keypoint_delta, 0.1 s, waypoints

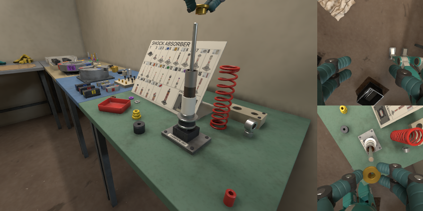R 82 -62 346, 1 100 1, 96 -1 29, 20, tips 0 -19 145, 12 18 146, -12 20 146. L -473 -32 -279, 0 100 0, 70 0 72, 60, tips 0 39 145, 12 -38 146, -12 -38 146. Base. Head -46 25. Camera 275, 0 42 91, 100 0 0

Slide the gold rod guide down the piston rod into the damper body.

R499506514512500504484500496t500510497i500492497m500489496 L500499499505500505499501498t500500500i500500500m500500500 B500500500 E503500
